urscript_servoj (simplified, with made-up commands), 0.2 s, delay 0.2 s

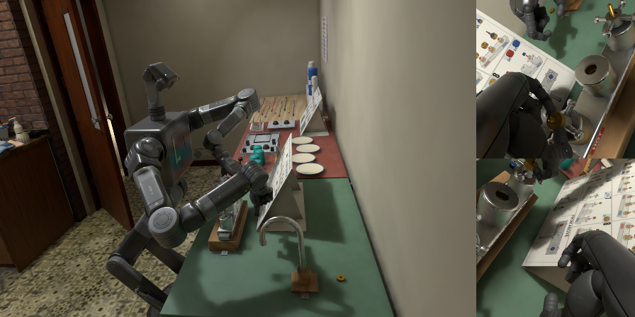R joints 53 51 -43 103 98 -84 -49, 420 -202 125, 0 0 -100, -2 100 0, 23, tips 16 21 107, 16 73 108, 6 44 74, -10 40 66, -21 39 60. L joints 106 15 -108 137 -130 73 -81, 291 -36 132, 0 0 -100, -84 54 0, 11, tips 20 -29 106, 18 -65 109, 7 -45 62, -10 -43 56, -22 -42 51. Torso joints 297. Base. Camera 610 -1231 747, -21 91 -36, 98 19 -11
right: servoj([0.9272, 0.8978, -0.7524, 1.7963, 1.7173, -1.4715, -0.8612])
right: rq_move(195)
right: set_thumb([0.016, 0.021, 0.107])
right: set_index([0.016, 0.073, 0.108])
right: set_middle([0.006, 0.044, 0.074])
right: set_ring([-0.010, 0.040, 0.066])
right: set_little([-0.021, 0.039, 0.060])
left: servoj([1.8484, 0.2700, -1.8828, 2.3925, -2.2740, 1.2727, -1.4062])
left: rq_move(225)
left: set_thumb([0.020, -0.029, 0.106])
left: set_index([0.018, -0.065, 0.109])
left: set_middle([0.007, -0.045, 0.062])
left: set_ring([-0.010, -0.043, 0.056])
left: set_little([-0.022, -0.042, 0.051])
set_torso([0.297])
set_base([0.000, 0.000, 0.0000])

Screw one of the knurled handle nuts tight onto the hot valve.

right: servoj([0.9273, 0.8972, -0.7526, 1.7968, 1.7170, -1.4713, -0.8604])
right: rq_move(194)
right: set_thumb([0.016, 0.020, 0.107])
right: set_index([0.017, 0.073, 0.107])
right: set_middle([0.007, 0.044, 0.074])
right: set_ring([-0.010, 0.040, 0.067])
left: servoj([1.7861, 0.0404, -1.7918, 2.2856, -2.0522, 1.7329, -0.8223])
left: rq_move(221)
left: set_thumb([0.018, -0.030, 0.106])
left: set_index([0.017, -0.065, 0.108])
left: set_middle([0.007, -0.043, 0.074])
left: set_ring([-0.009, -0.040, 0.066])
left: set_little([-0.021, -0.039, 0.060])
set_base([0.000, 0.000, 0.0004])
